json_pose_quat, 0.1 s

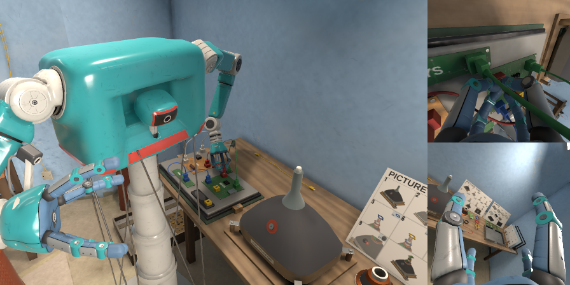R 439 -319 537, 53 84 -7, 85 -53 1, 126, tips 0 -73 123, 72 0 123, 0 72 123, -72 0 123. L 13 405 64, 51 -25 -82, 80 50 34, 5, tips 0 17 122, 6 0 116, 0 -2 116, -21 0 123. Base. Camera 742 -454 801, -59 65 -47, 74 67 0
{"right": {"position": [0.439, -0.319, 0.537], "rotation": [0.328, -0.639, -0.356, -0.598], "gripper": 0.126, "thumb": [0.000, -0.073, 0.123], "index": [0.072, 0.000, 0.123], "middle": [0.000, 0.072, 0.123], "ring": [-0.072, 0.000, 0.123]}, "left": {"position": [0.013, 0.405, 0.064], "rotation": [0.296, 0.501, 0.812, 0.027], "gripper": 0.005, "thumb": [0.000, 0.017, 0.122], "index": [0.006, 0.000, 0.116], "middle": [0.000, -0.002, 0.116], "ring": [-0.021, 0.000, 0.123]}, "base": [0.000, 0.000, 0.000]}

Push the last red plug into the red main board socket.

{"left": {"position": [0.013, 0.403, 0.057], "rotation": [0.291, 0.510, 0.809, 0.027], "gripper": 0.000, "thumb": [0.000, -0.014, 0.099], "index": [-0.020, 0.000, 0.093], "middle": [0.000, 0.021, 0.093], "ring": [0.024, 0.000, 0.085]}}
